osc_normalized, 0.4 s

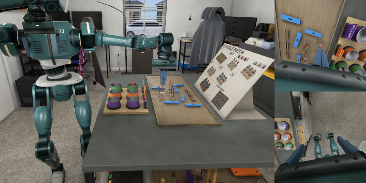R 416 1 275, 0 0 -100, 0 -100 0, 110. L 491 530 106, 0 0 -100, -27 -96 0, 0. Base. Camera 1312 128 430, -88 28 -38, 31 95 0

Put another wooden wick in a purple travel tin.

[0.000, 0.000, 0.000, 0.000, 0.000, 0.000, -1.00, 0.019, -0.409, 0.249, 0.000, 0.000, 0.000, 0.99, 0.000, 0.000, 0.000]
